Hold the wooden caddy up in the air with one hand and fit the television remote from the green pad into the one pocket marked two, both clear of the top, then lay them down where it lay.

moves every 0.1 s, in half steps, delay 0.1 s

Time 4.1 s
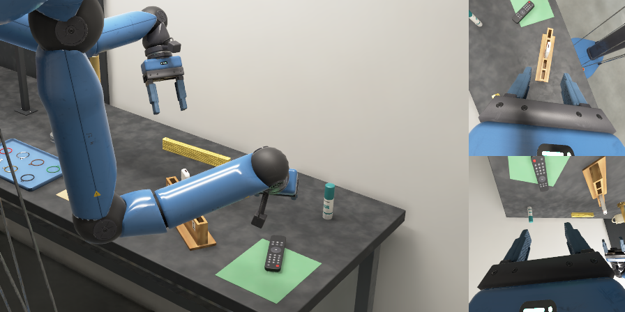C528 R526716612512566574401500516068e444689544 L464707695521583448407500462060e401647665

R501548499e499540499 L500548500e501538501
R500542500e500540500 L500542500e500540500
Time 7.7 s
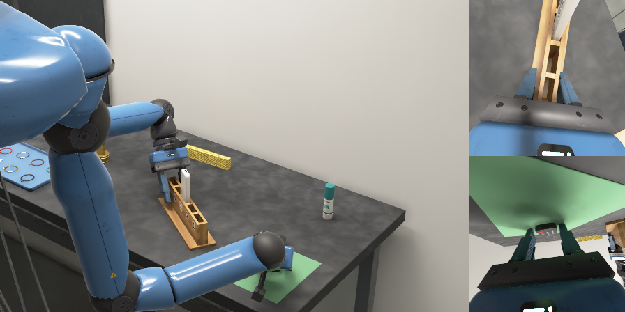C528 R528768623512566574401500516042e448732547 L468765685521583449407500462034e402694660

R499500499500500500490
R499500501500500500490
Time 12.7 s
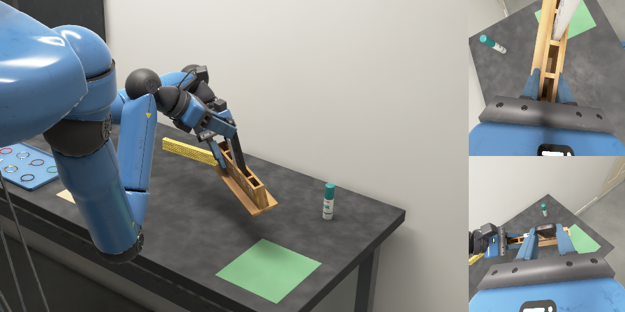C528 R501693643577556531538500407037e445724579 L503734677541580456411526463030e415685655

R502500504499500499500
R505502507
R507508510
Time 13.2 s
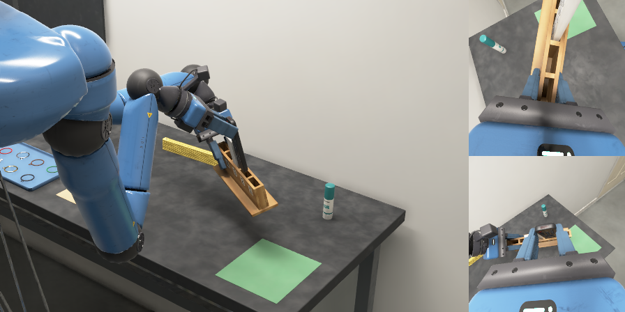C528 R502693645577556531537500407037e446724579 L503734677541580456411526463030e415685655

R504516501500498500500
R503516500
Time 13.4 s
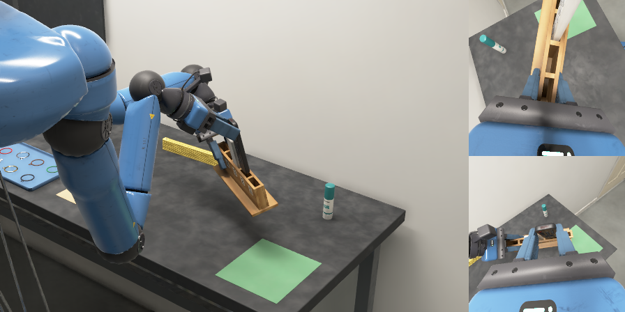C528 R503695646577556531537500407037e446724578 L503734677541580456411526463030e415685655

R503518500
R504522498503500500500
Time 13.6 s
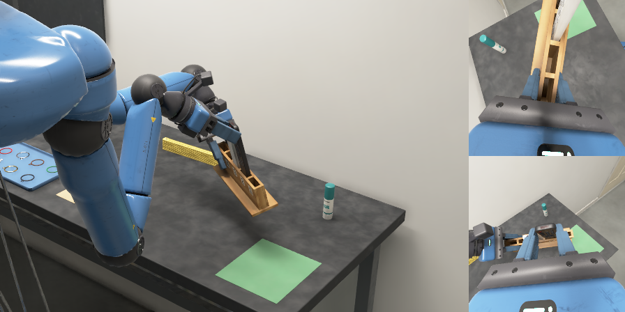C528 R504697646577556531538500408037e446725577 L503734677541580456411526463030e415685655

R507528498504500501500
R508532500
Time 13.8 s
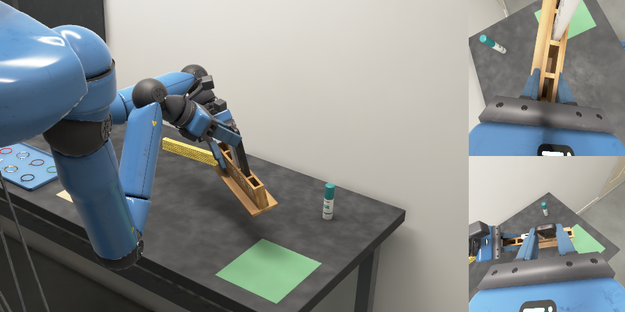C528 R504700646576556532538500408037e446726575 L503734677541580456411526463030e415685655

R507534501
R506534503
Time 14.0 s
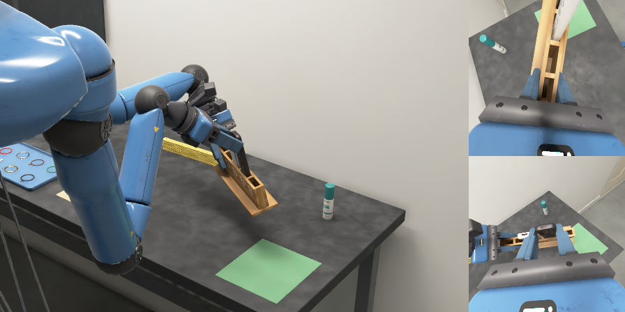C528 R505703646576556532538501408037e445727572 L503734677541580456411526463030e415685655

R506528503
R504520501
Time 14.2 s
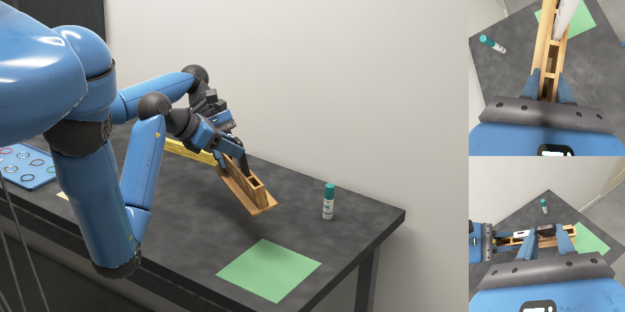C528 R506708646576556532538501408037e445728570 L503734677541580456411526463030e415685655

R503512500
hold
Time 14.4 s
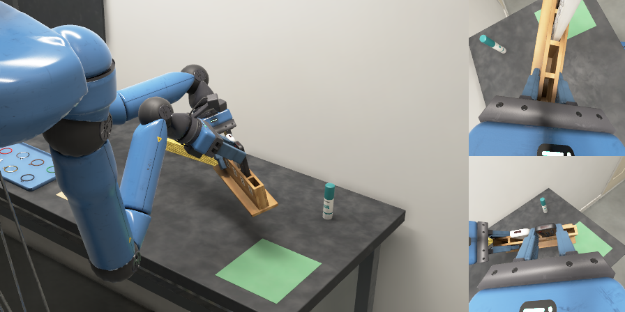C528 R507710647576556532538501408037e445728568 L503734677541580456411526463030e415685655

hold
hold
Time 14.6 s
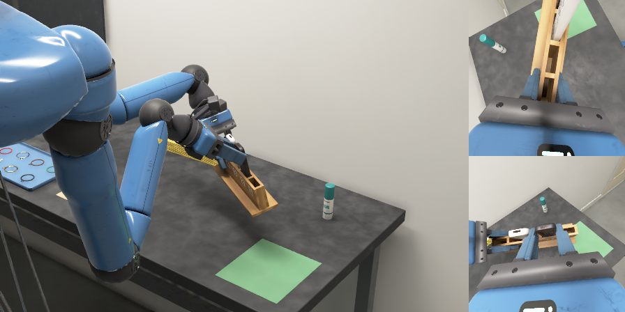C528 R507711647576556532538501408037e445728568 L503734677541580456411526463030e415685654

hold
R500498497500500500510
R500498497500500500506
R500500497
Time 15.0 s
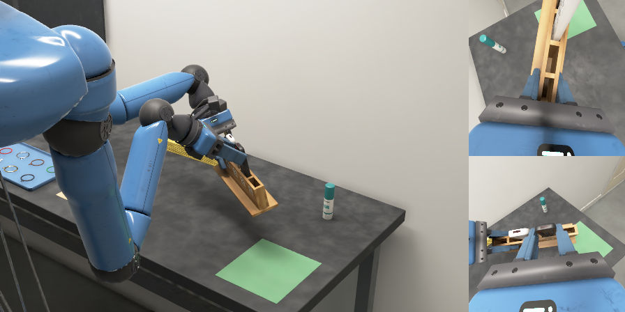C528 R507711647576556532538501408037e445728568 L503734677541580456411526463030e415685654

hold
R499498499
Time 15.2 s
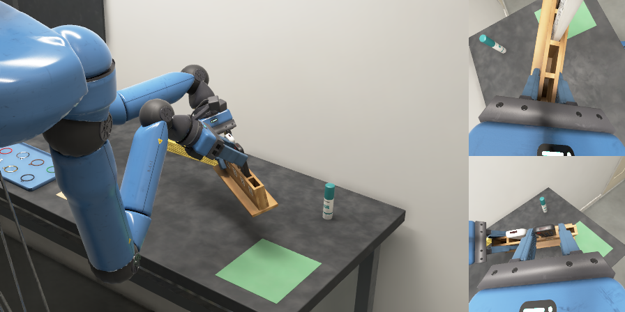C528 R507711646576556532538501408043e445728568 L503734677541580456411526463030e415685654

R490492496
R478484491
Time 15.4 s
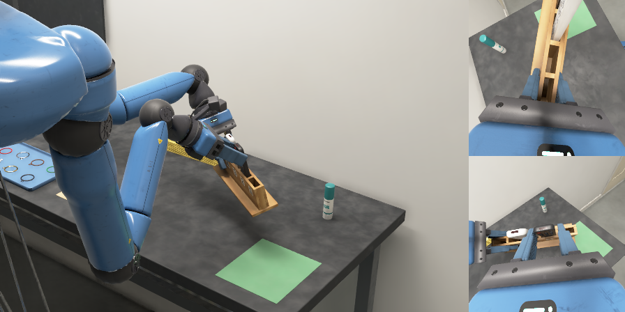C528 R507711646576556532538501408043e445728568 L503734677541580456411526463030e415685654

R461472483
R445460477500500500540 L496496499
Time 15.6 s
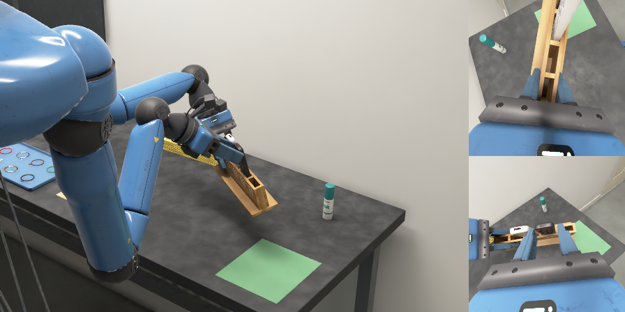C528 R504709645576556532538501408043e444728568 L503734677541580456411526463030e415685654

R435452473500500500540 L490496499497500503500
R434450471500500500540 L480500504495500506500
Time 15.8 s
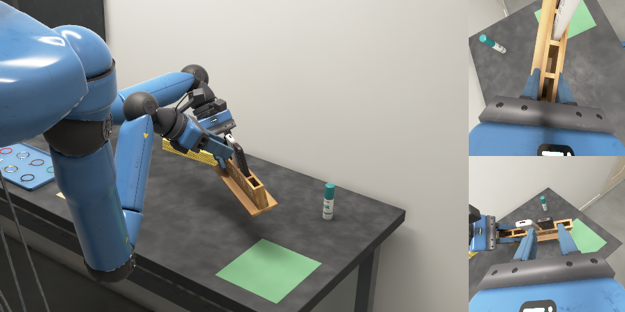C528 R497704642576556533538502408043e443728568 L502734677541580456410525463030e414686654

R442458477500500500540 L458504510493500510500
R454466482500500500540 L434510515493500513500
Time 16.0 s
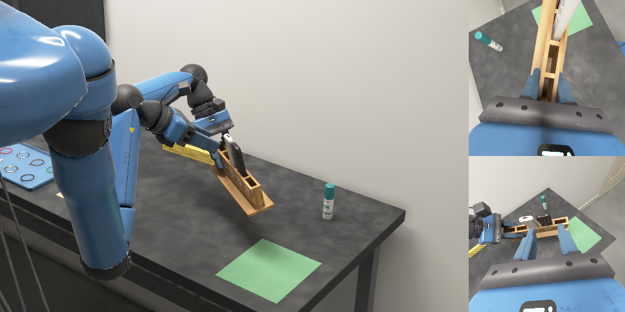C528 R490698639576556533539502408047e441728569 L500735677538581455410522463030e414685655

R468478487500500500540 L417522522492500514500
R481486491 L409534522491500516500
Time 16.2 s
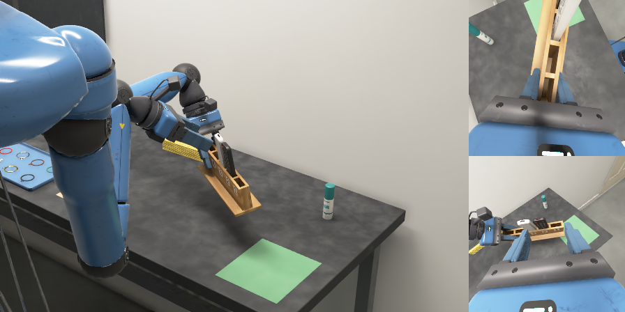C528 R486695637576556533539502408076e439727571 L491736680533582453409516463030e411689656

L413548520491500516500
R499498499 L423562519492500514500
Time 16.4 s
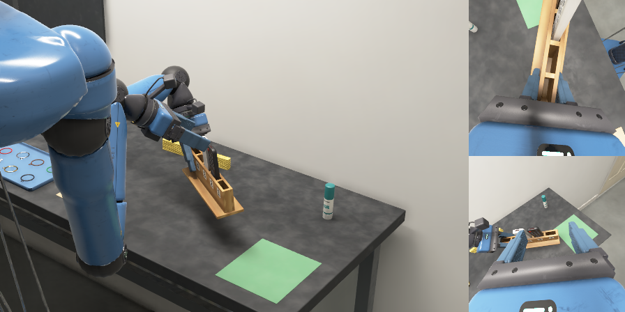C528 R484694637576556533539502408091e438727572 L481741682528583451408509462030e407693657

L440570512493500510500
L456570509496500507500
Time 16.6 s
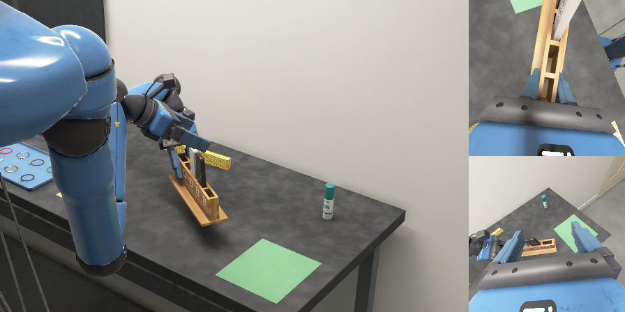C528 R484694637576556533539502408094e438727572 L473749684524583449407504462030e403696657

R499498499 L473560505496500504500
L486544503
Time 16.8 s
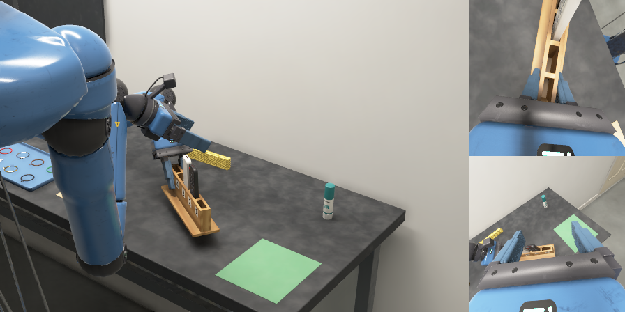C528 R484694637576556533539502408094e438727572 L469757685522583448407501462030e401697658

L493530502
L497522500
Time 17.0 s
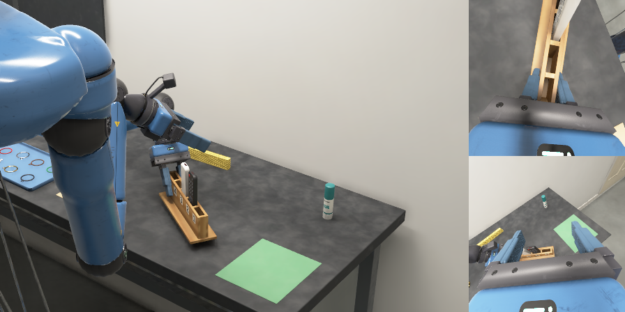C528 R484694637576556533539502408094e438727572 L468760685521583448407500462030e401696659

L500514500
L500508500
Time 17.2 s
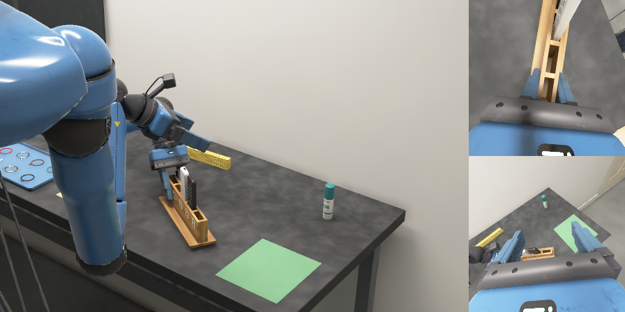C528 R484694637576556533539502408094e438727572 L468764685521583448407500462030e402695660

hold
hold
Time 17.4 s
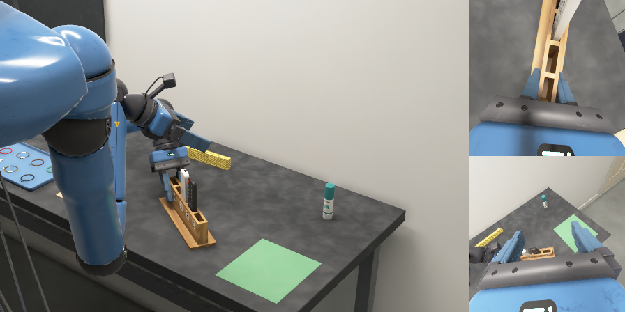C528 R484694637576556533539502408094e438727572 L468765685521583448407500462030e402694660

hold
L500500497500500500514
hold
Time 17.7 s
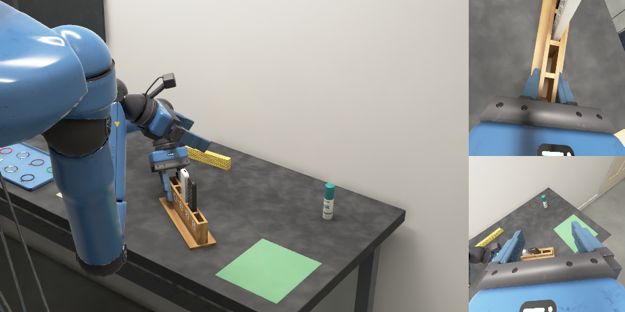C528 R484694637576556533539502408094e438727572 L468765686521583448407500462030e402694660

hold
hold
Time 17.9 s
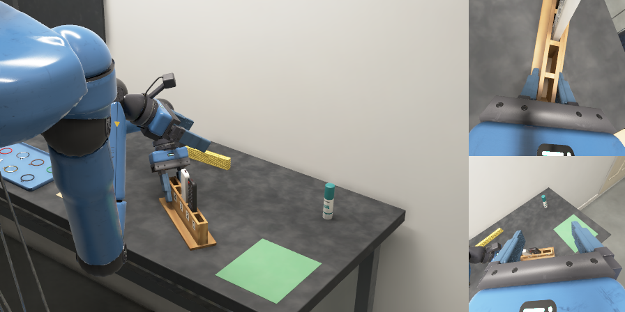C528 R484694637576556533539502408094e438727572 L468765685521583448407500462040e402694660

L497494503500500500540
L495482509500500500540
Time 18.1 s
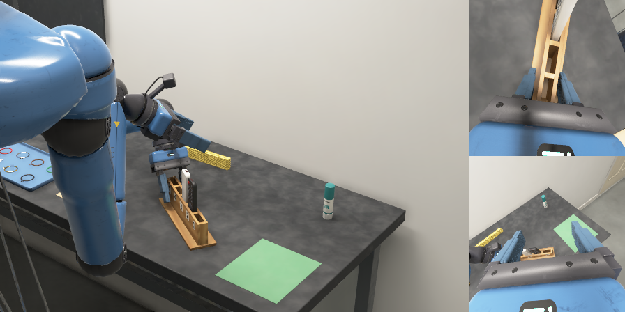C528 R484694636576556533539502408094e438727572 L468765685521583448407500462044e402694660

L491464522500500500536
L486440533
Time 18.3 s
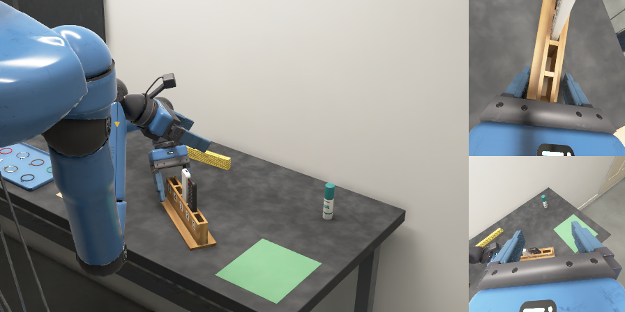C528 R484694636576556533539502408094e438727572 L468764686521583448407500462066e402694660

L483422542
L482416543
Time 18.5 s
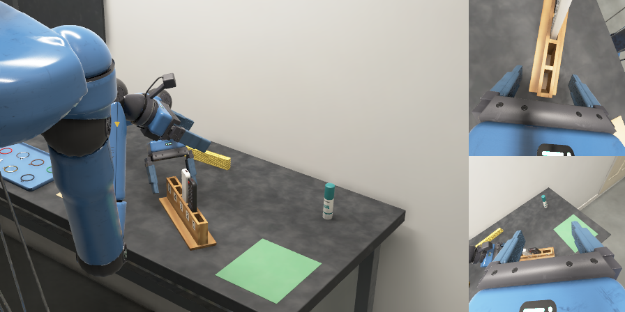C528 R484694636576556533539502408094e438727572 L466757690521583448407500462094e401694662

L483416542
L484424537
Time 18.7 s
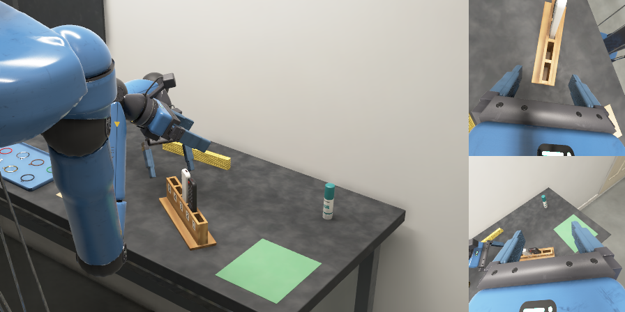C528 R484694637576556533539502408094e438727572 L464747695522583449407501462094e400692664

L488440530
L492460520
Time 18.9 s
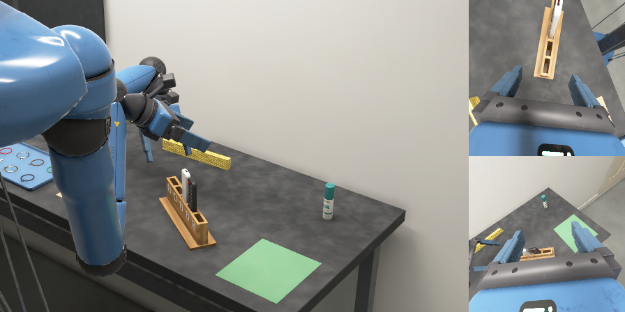C528 R484694637576556533539502408094e438727572 L462739699521583448407501462094e400689667

L496478510
L497492503
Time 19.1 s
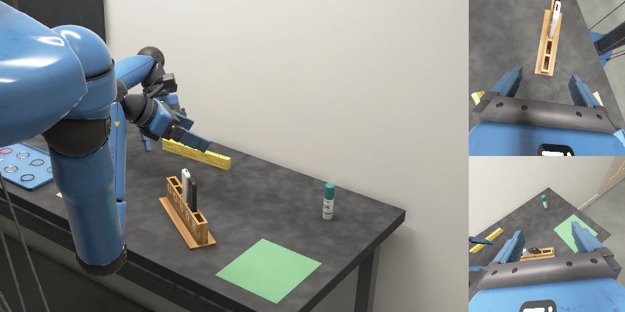C528 R484694637576556533539502408094e438727572 L462734702521583448407500462094e400686669

hold
hold
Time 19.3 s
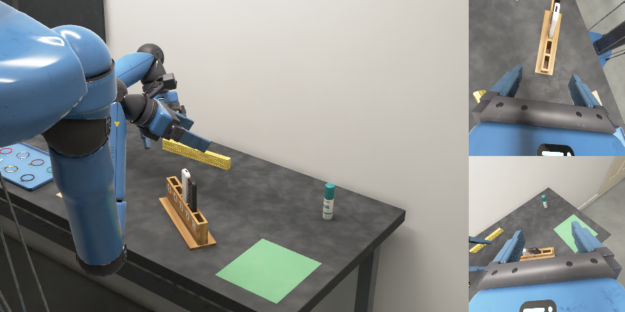C528 R484694637576556533539502408094e438727572 L461733702521583448407500462094e400686669

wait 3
L501500501
hold
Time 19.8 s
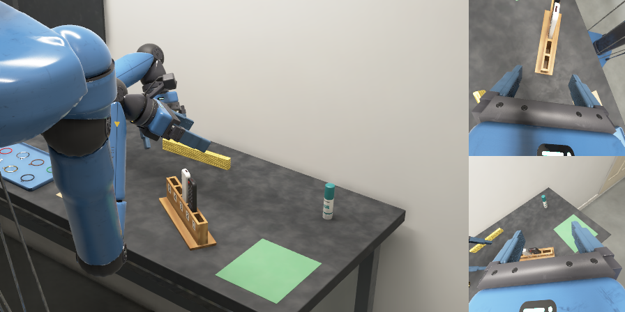C528 R484694637576556533539502408094e438727572 L461733702521583448407500462094e400686669

hold
hold
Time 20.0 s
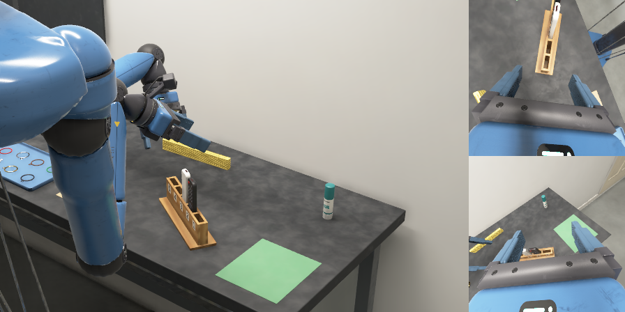C528 R484694637576556533539502408094e438727572 L461733702521583448407500462094e400685670

hold
hold
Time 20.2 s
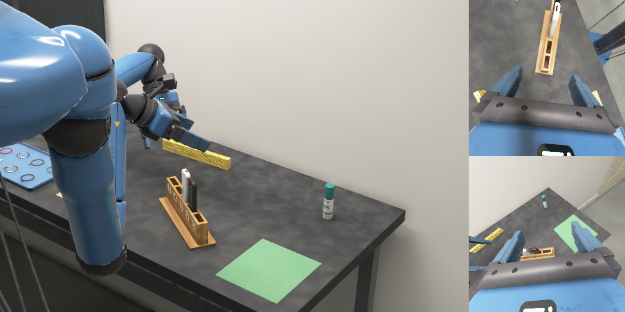C528 R484694637576556533539502408094e438727572 L461733702521583448407500462094e400685670

hold
hold
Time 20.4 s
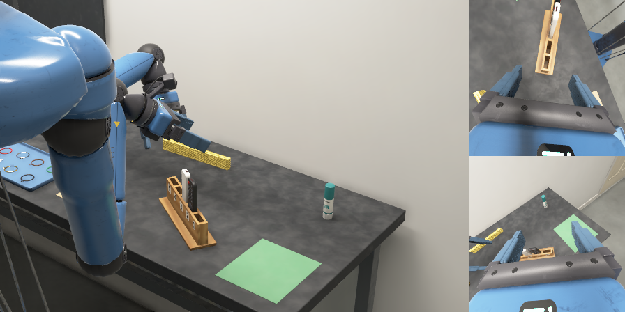C528 R484694637576556533539502408094e438727572 L461733702521583448407500462094e400685670

hold
hold
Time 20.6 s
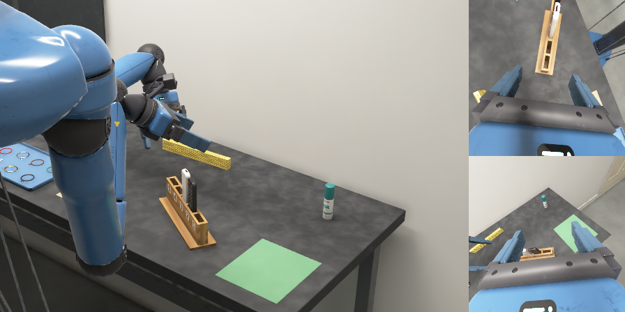C528 R484694637576556533539502408094e438727572 L461733702521583448407500462094e400685670

done
